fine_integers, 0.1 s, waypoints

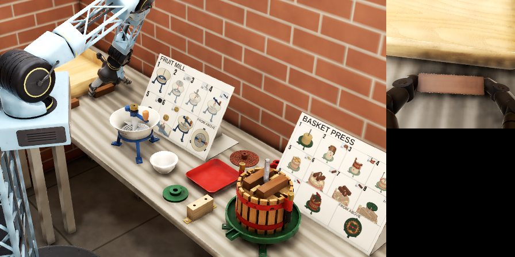R 291 733 32, -30 48 -83, 83 56 2, 104, tips 0 -64 176, 30 126 155, 0 63 180, -30 126 156. Base. Camera 278 -1556 1218, 16 83 -53, 98 -18 0
29073,73257,3206,-12118,-22981,-3996,10424,0,-6412,17638,3034,12630,15502,0,6343,17973,-3035,12604,15572,0,0,0

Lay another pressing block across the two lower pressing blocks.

29094,73268,3788,-12266,-22962,-3938,8990,0,-4800,17698,3034,12640,15491,0,4514,18006,-3034,12835,15334,27,1,10
